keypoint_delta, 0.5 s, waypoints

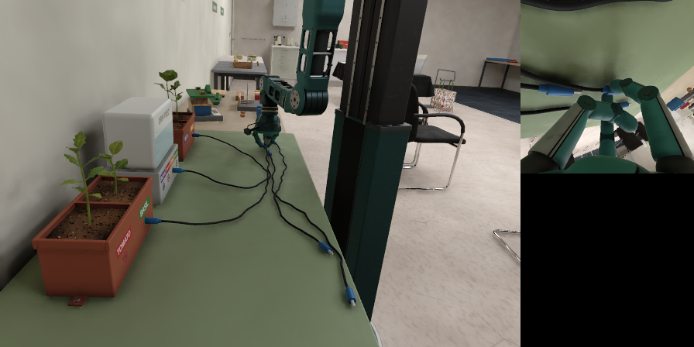R 38 414 1328, -6 86 50, -10 -50 86, 22, tips 0 30 106, 11 7 153, -13 7 154. Base. Camera 434, 2 37 93, 100 -5 0

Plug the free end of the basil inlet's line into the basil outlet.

R500472498499490517502504491t500500499i488493493m511493494 B500500500
